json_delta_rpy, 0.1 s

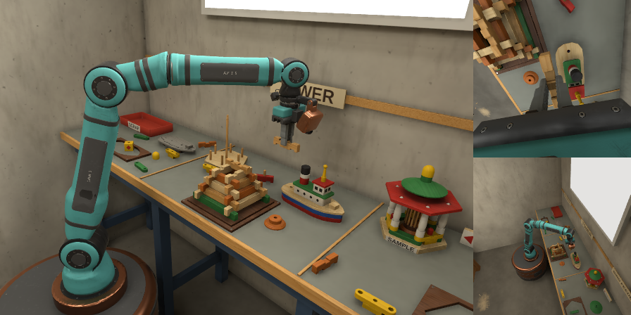R 728 -194 235, 0 0 -100, 94 34 0, 15. Base. Camera 155 -1129 636, 36 85 -40, 93 -38 4

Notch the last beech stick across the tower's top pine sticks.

{"arm": {"position": {"x": -21.9, "y": 4.7, "z": -2.7}, "rotation": {"roll": 0.0, "pitch": -0.2, "yaw": 0.9}, "grip": 0.00}}
